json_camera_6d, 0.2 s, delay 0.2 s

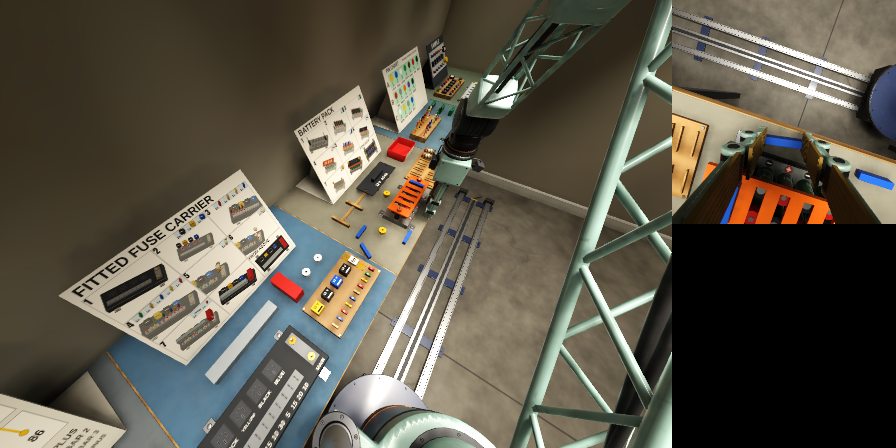R 354 -67 840, 0 60 80, -40 74 -55, 57. Base. Camera 1513, 0 -60 -80
{"arm": {"position": [0.354, -0.067, 0.840], "rotation": [0.918, 0.317, -0.238, -0.396, 0.737, -0.548], "gripper": 0.057}, "base": [0.000, 0.000, 0.000]}

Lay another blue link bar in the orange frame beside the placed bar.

{"arm": {"position": [0.352, -0.095, 0.807], "rotation": [0.961, 0.220, -0.169, -0.277, 0.767, -0.579], "gripper": 0.048}, "base": [0.000, 0.000, 0.000]}
